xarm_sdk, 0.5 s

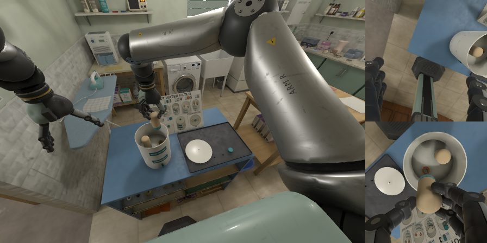R 581 -5 1219, 0 -1 -100, 53 85 -1, 35, tips 0 -23 144, 23 16 144, 0 30 147, -23 20 145. L 485 263 1290, 0 0 -100, 35 -94 0, 126, tips 0 76 145, 23 -74 147, 0 -74 147, -23 -74 147. Base. Head -16 46. Camera 133 -17 1620, 67 -19 -72, -27 -96 0
right.set_servo_cartesian([581.3, -4.9, 1218.8, -179.3, 0.3, 147.9])
right.set_gripper_position(239)
right.move_thumb(0.0, -22.8, 143.7)
right.move_index(23.0, 16.4, 144.1)
right.move_middle(0.0, 30.3, 146.9)
right.move_ring(-23.0, 19.7, 145.1)
left.set_servo_cartesian([484.8, 263.3, 1290.2, -179.8, -0.1, 20.4])
left.set_gripper_position(850)
left.move_thumb(0.0, 75.7, 144.9)
left.move_index(23.0, -74.1, 146.5)
left.move_middle(0.0, -74.1, 146.5)
left.move_ring(-23.0, -74.1, 146.5)
base.move(0.0, 0.0, 0.0)
head.move(-15.8, 46.0)

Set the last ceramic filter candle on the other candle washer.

right.set_servo_cartesian([582.3, -5.6, 1203.0, -179.7, 0.1, 145.4])
right.set_gripper_position(141)
right.move_thumb(0.0, 3.2, 132.7)
right.move_index(23.0, 9.6, 141.3)
right.move_middle(0.0, 3.4, 138.9)
right.move_ring(-23.0, 8.1, 141.4)
left.set_servo_cartesian([485.0, 260.8, 1290.7, -179.6, -0.2, 20.4])
